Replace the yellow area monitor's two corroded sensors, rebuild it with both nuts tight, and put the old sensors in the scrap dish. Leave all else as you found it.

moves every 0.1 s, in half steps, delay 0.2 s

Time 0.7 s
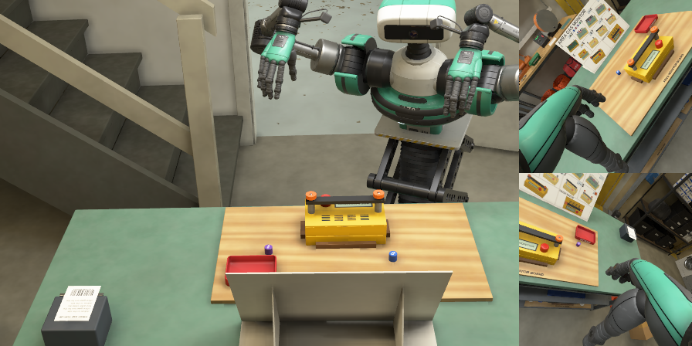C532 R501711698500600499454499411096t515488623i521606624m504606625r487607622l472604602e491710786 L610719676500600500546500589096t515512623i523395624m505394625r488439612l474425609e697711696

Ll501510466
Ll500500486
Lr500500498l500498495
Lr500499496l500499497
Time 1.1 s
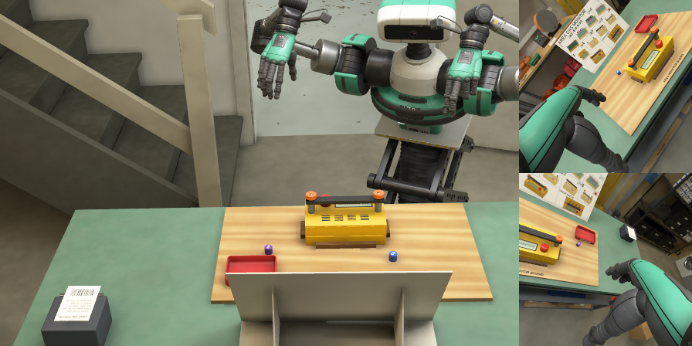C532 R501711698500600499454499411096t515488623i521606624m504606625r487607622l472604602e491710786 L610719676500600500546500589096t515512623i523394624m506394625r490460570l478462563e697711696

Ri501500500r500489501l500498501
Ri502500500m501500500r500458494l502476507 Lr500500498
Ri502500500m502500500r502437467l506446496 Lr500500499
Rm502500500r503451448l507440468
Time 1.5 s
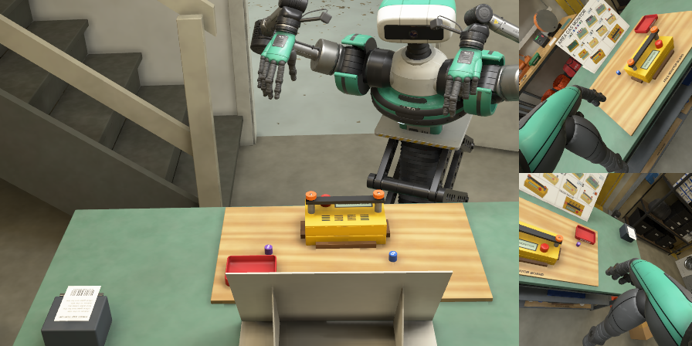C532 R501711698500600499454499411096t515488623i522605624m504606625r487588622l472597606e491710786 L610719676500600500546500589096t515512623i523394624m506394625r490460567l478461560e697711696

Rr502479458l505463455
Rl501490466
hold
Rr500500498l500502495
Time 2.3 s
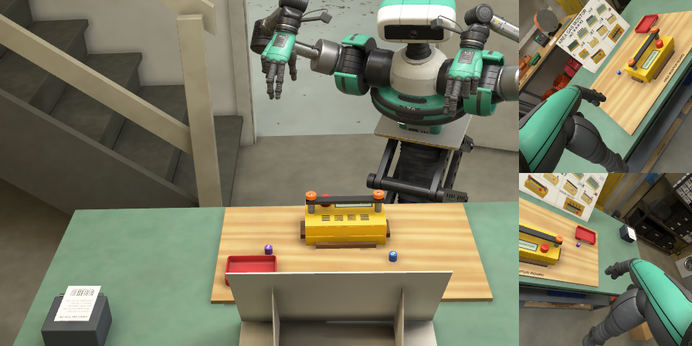C532 R501710696499600499455499411096t515488623i523606624m506606625r490539569l478539560e488710784 L610718676500600500545500589096t515512623i523394624m506394625r490460566l478461560e696711697

B526464534
Rr500501499 B531458541
B535453546
B538449550
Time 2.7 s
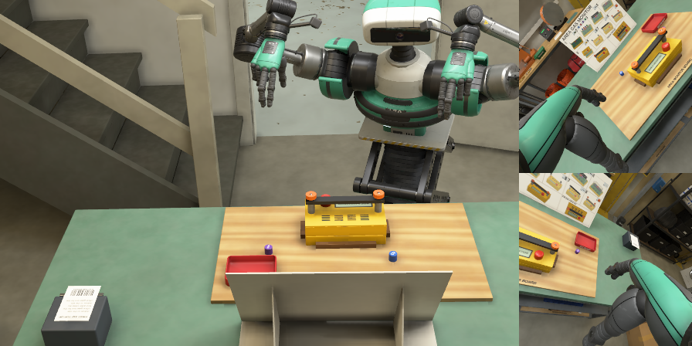C532 R492711682500600499464499407096t515488623i523606624m506606625r490540567l479539560e472710769 L603719673500600500536500593096t515512623i523394624m506394625r490460566l478461560e687711702

R499500499 B540448552
B540448552
B538449549
B535452546
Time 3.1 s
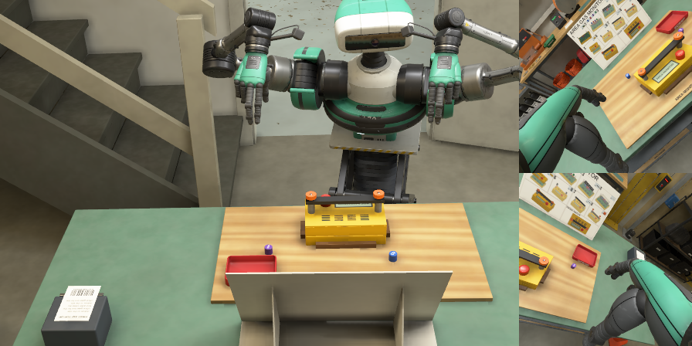C532 R483711659500600499479499402096t515488623i523606624m506606625r490540567l479539560e450710742 L594719667500600500521500598096t515512623i523394624m506394625r490460566l478461560e672711709

B531458541
B526464535
B520472527
B514481518
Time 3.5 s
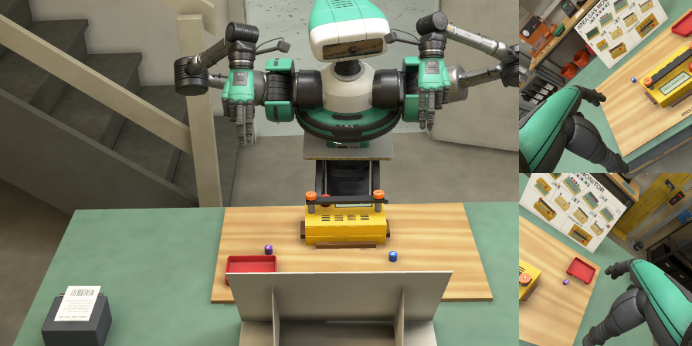C532 R477711639500600500491500400096t515488623i523606624m506606625r490540567l479539560e435710718 L587719661500600500509500600096t515512623i523394624m506394625r490460566l478461560e660711712

B507490509
hold
hold
hold
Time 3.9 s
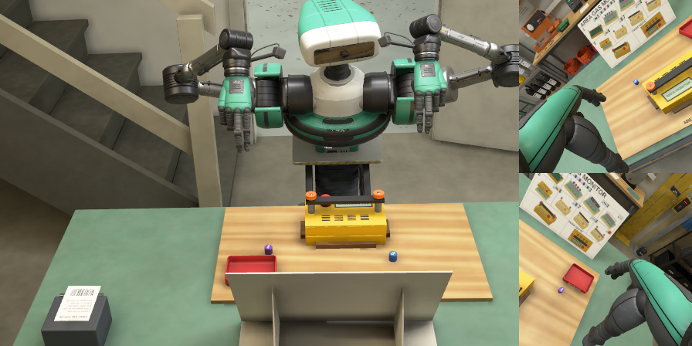C532 R477711633500600500494500400096t515488623i523606624m506606625r490540567l479539560e431710710 L585719659500600501505499600096t515512623i523394624m506394625r490460566l478461560e656711713

hold
hold
hold
hold
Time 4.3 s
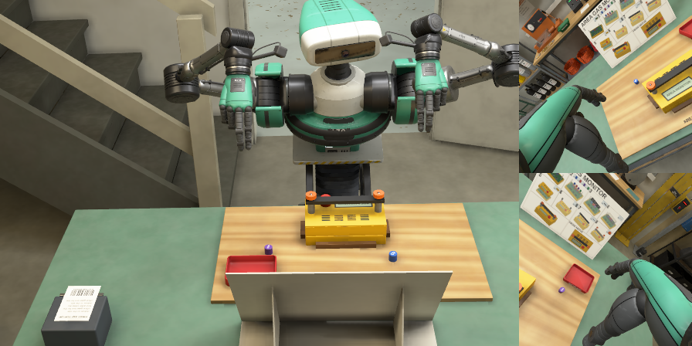C532 R477711634500600499494499400096t515488623i523606624m506606625r490540567l479539560e431710710 L585719659500600500505500600096t515512623i523394624m506394625r490460566l478461560e656711713

hold
R500490503 L500492503e499502490
R499476504e503492492 L499476504e496500479
R500458506497500500500e507482490 L501460504e493490476
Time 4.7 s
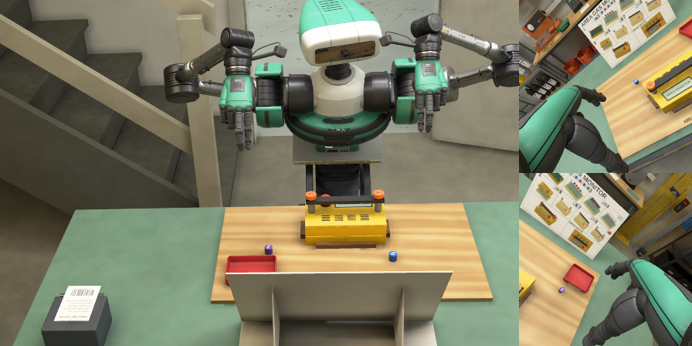C532 R477710634500600499494499400096t515488623i523606624m506606625r490540567l479539560e431710711 L585718660500600500506500600096t515512623i523394624m506394625r490460566l478461560e656711712

R500448506e511472492 L501450504497500500500e488482476
R501450504e511466494 L501452504e488480479
R501454501e511462497 L501454501500500500500e487476484
R501462499e507464501 L499462499e492474491
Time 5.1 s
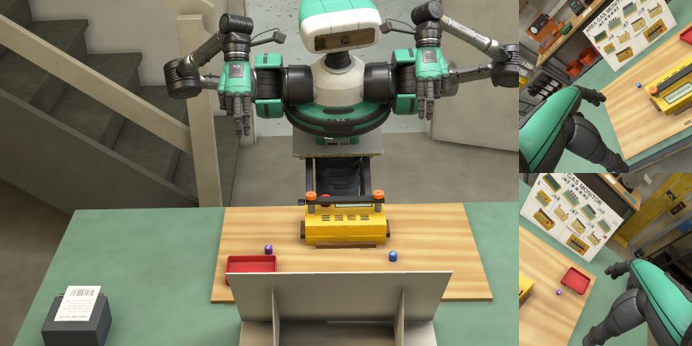C532 R477700635500600498494498400096t515488623i523606624m506606625r490540567l479539560e433704709 L585708660500600499506501600096t515512623i523394624m506394625r490460566l478461560e654708707

R500464497e508464500 L500462497e490474490
R500460497e508460503 L500460497501500499500e489474489
R500466497501500499500e507464501 L500464497e486480486
R499478496e503470503 L500476497e490488490
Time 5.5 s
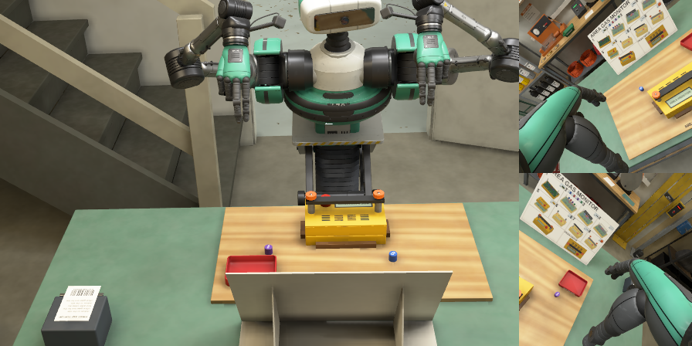C532 R477691635500600498494498400096t515488623i523606624m506606625r490540567l479539560e435696709 L585699660500600499506501600096t515512623i523394624m506394625r490460566l478461560e651702705

R500494494503500500500e501486501 L500492494501500501500e490502487
R500502497e501500499 Le490510490
L500504497
hold
